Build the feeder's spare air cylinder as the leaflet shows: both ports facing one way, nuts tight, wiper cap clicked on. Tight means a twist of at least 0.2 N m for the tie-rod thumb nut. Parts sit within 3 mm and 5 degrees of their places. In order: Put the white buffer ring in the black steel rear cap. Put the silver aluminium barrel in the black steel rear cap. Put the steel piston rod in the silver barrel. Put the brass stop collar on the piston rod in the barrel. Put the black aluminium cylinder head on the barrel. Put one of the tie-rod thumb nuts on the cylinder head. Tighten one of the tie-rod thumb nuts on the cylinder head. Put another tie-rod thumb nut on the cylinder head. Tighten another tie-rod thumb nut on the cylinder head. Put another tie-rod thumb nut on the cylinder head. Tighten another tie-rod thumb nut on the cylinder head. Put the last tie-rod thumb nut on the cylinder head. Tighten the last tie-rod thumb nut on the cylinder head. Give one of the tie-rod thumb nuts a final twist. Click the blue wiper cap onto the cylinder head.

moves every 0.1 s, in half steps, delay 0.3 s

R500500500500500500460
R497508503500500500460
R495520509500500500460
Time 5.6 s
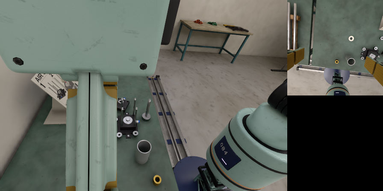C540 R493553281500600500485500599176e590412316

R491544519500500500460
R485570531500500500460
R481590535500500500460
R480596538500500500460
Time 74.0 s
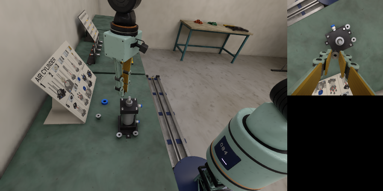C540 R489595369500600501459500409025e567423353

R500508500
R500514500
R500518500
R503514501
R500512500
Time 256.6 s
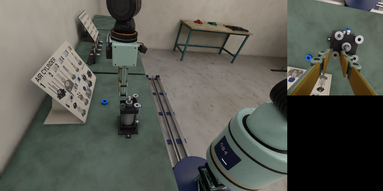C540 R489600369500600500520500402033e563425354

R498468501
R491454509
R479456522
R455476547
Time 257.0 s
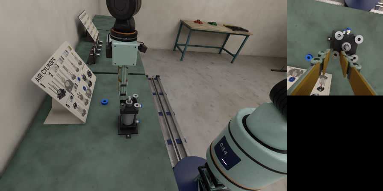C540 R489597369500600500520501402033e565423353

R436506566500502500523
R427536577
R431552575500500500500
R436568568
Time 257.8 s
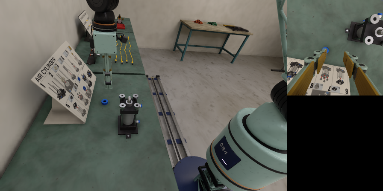C540 R465607394502600499519498402056e547439368

R482600519
R492578510
R497552503
R500524500
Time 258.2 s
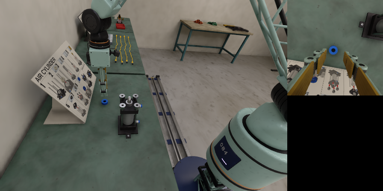C540 R460626399502600499519499402056e533454375

hold
hold
hold
R500512500
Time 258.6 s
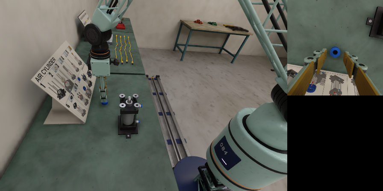C540 R459633399500600500519500402056e530457376

R500522500
R500534500
R501538502
R501534502
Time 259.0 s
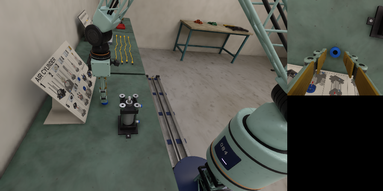C540 R459636399500600500519500402056e529458376

R500522500
hold
R500502500
hold
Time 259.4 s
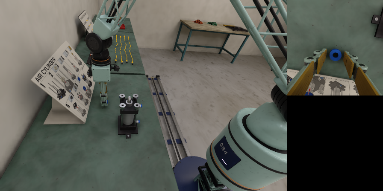C540 R460642400500600500519500402056e526463377

R500500500500500500472
hold
hold
hold
hold
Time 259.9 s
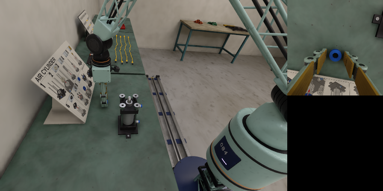C540 R460642400500600500519500402056e526463377

hold
hold
hold
R500486500
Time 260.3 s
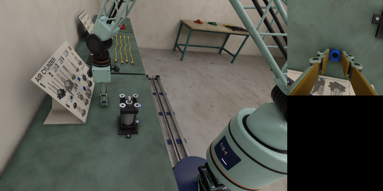C540 R460642400500600500519500402037e526463377

R502466499
R503434497
R506412493500502500500
R514396487
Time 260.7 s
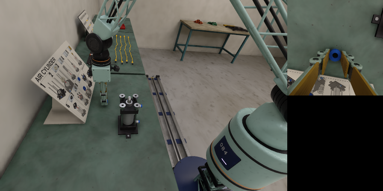C540 R460637399500600500519500402037e528460377

R520396480
R527398472
R535404466498502496500
R545410458
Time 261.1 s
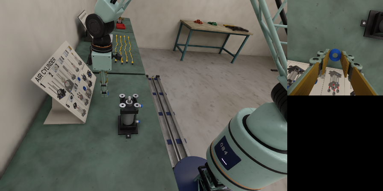C540 R462618397498600501518501402037e539446372

R553418447498502496500
R561430440
R565440435
R571452433498502495500
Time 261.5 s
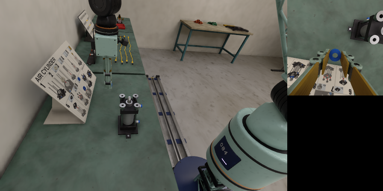C540 R471599388498600501517501401037e555432364

R575462429
R574480427
R570494431
R548508452
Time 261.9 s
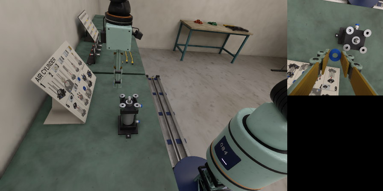C540 R486588374498600502516502401037e570421354

R529516472496502495500
R510516489
hold
hold
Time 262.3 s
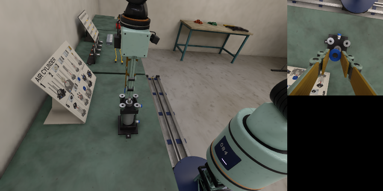C540 R497588363499600501515502401037e577417348

hold
R499510498
R499518498
R500520500
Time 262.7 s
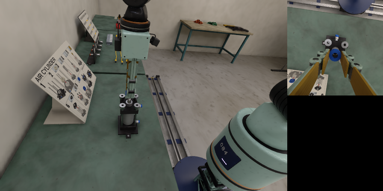C540 R498589362500600500515500401037e576417349

R500516500501500502500
R500520500
R500528500
R500530500
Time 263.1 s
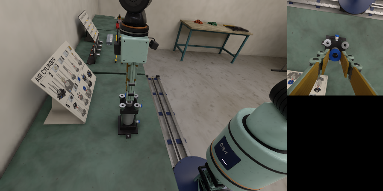C540 R498594362500600500515500401037e573419349

R500526500
R500520500
R500516500
R500516500
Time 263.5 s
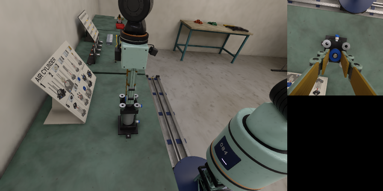C540 R497600362500600500515500401037e569421350

R500516500
R502516499
R500518500
R500520500
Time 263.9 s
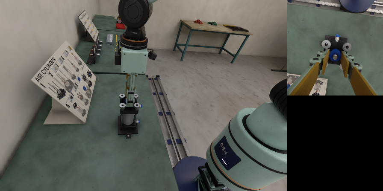C540 R498602362499600500515500401037e567422350

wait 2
R500514500
R500508500
R500502500
R500496500
R500494500
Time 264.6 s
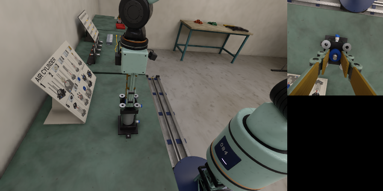C540 R498602362499600500515500401037e567422350

hold
hold
R500494500500500500510
R500494500500500500508
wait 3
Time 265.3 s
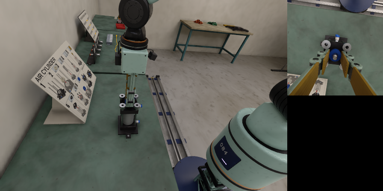C540 R497602362499600500515500401043e567422350

hold
hold
hold
R500484500
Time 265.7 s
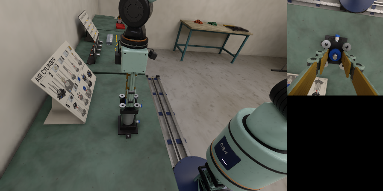C540 R497601362499600500515500401045e567422350

R500464500
R502432499
R500408500
R500396500
R500400500499500498540
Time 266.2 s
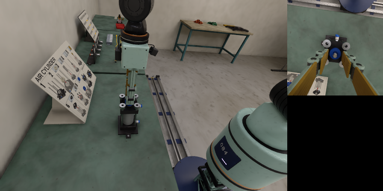C540 R498594362499600500515501401045e573419349

R498424501499500498540
R500450500499500498540
R498478501499500498540
R500494500501500497532
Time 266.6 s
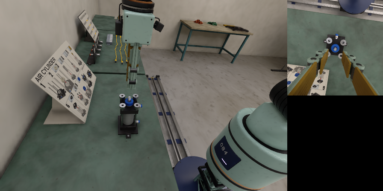C540 R498573362499600500515501401046e587412347

hold
hold
hold
hold
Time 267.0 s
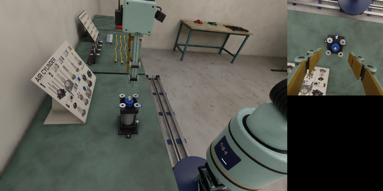C540 R498570362500600501515501401090e589412347

hold
hold
hold
hold
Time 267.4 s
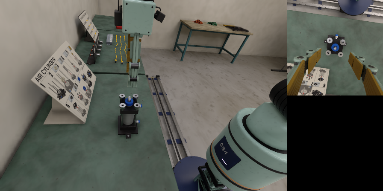C540 R498570362500600501515501401090e588412347

hold
hold
hold
hold
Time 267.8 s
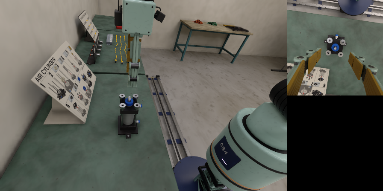C540 R498570362500600501515501401090e588412347

done
